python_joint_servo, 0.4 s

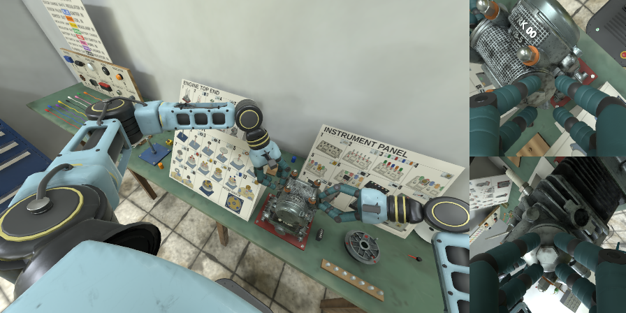R joints 21 26 -18 103 84 -85 167, 452 -58 1012, -2 84 -54, -70 -40 -60, 12, tips 19 -15 131, 19 14 131, -19 16 131, -19 -12 131. L joints 76 54 -82 111 100 -66 8, 437 90 1020, -2 -49 -87, -70 62 -34, 12, tips 19 14 131, 19 -14 131, -19 -19 132, -19 14 131. Torso joints 769. Base. Head 31 49. Camera 120 40 1466, 56 34 -75, 52 -85 0
right.servo_j([0.364, 0.448, -0.316, 1.803, 1.465, -1.488, 2.911])
right.gripper.move(0.012)
right.move_thumb(0.019, -0.015, 0.131)
right.move_index(0.019, 0.014, 0.131)
right.move_middle(-0.019, 0.016, 0.131)
right.move_ring(-0.019, -0.012, 0.131)
left.servo_j([1.330, 0.936, -1.431, 1.942, 1.737, -1.155, 0.134])
left.gripper.move(0.012)
left.move_thumb(0.019, 0.014, 0.131)
left.move_index(0.019, -0.014, 0.131)
left.move_middle(-0.019, -0.019, 0.132)
left.move_ring(-0.019, 0.014, 0.131)
torso.move(0.769)
base.move(0.000, 0.000, 0.000)
head.move(0.548, 0.850)

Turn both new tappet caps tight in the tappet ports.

right.servo_j([0.368, 0.441, -0.326, 1.801, 1.454, -1.485, 2.952])
right.gripper.move(0.013)
right.move_thumb(0.019, -0.013, 0.131)
right.move_index(0.019, 0.016, 0.131)
right.move_middle(-0.019, 0.013, 0.130)
right.move_ring(-0.019, -0.017, 0.132)
left.servo_j([1.281, 0.974, -1.452, 1.958, 1.717, -1.124, 0.093])
left.gripper.move(0.017)
left.move_index(0.019, -0.019, 0.133)
left.move_middle(-0.019, -0.010, 0.130)
torso.move(0.768)
